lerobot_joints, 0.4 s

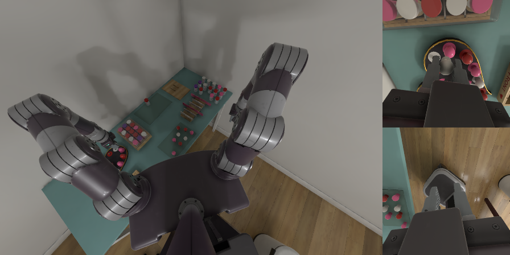R joints 40 12 42 105 0 21 0, 297 -386 204, 0 0 -100, -65 -76 0, 28. L joints 28 48 19 97 2 16 -99, 402 364 108, 0 -1 -100, -94 -35 1, 25. Torso joints 805. Base. Head -17 63. Camera 2 -19 881, 43 -13 -89, -30 -95 0
{"right_j1.pos": 39.9, "right_j2.pos": 11.6, "right_j3.pos": 42.4, "right_j4.pos": 105.5, "right_j5.pos": 0.1, "right_j6.pos": 20.7, "right_j7.pos": 0.1, "right_grip.pos": 30, "left_j1.pos": 27.5, "left_j2.pos": 48.1, "left_j3.pos": 19.4, "left_j4.pos": 96.8, "left_j5.pos": 2.2, "left_j6.pos": 16.1, "left_j7.pos": -99.1, "left_grip.pos": 27, "t1.pos": 805.0, "forward.pos": 0.0, "left.pos": 0.0, "turn_left.pos": 0.0, "pan.pos": -17.3, "tilt.pos": 63.1}

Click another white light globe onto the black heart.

{"right_j1.pos": 40.0, "right_j2.pos": 11.6, "right_j3.pos": 42.5, "right_j4.pos": 105.5, "right_j5.pos": 0.0, "right_j6.pos": 20.6, "right_j7.pos": 0.2, "right_grip.pos": 30, "left_j1.pos": 31.6, "left_j2.pos": 56.6, "left_j3.pos": 17.4, "left_j4.pos": 87.1, "left_j5.pos": 0.4, "left_j6.pos": 19.1, "left_j7.pos": -105.1, "left_grip.pos": 0, "t1.pos": 805.1, "forward.pos": 0.0, "left.pos": 0.0, "turn_left.pos": 0.0, "pan.pos": -17.3, "tilt.pos": 63.1}
